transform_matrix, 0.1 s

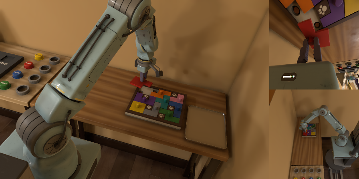R 569 -159 94, 1 1 -100, -95 32 -1, 14. Base. Camera -249 -307 726, 74 16 -65, 28 -96 7
matrix: -0.318 -0.948 0.007 0.569 -0.948 0.318 0.005 -0.159 -0.007 -0.005 -1.000 0.094; gripper: 0.014
base: 0.000 0.000 0.000

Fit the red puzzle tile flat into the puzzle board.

matrix: -0.148 -0.989 0.014 0.581 -0.989 0.148 0.008 -0.186 -0.010 -0.013 -1.000 0.088; gripper: 0.005
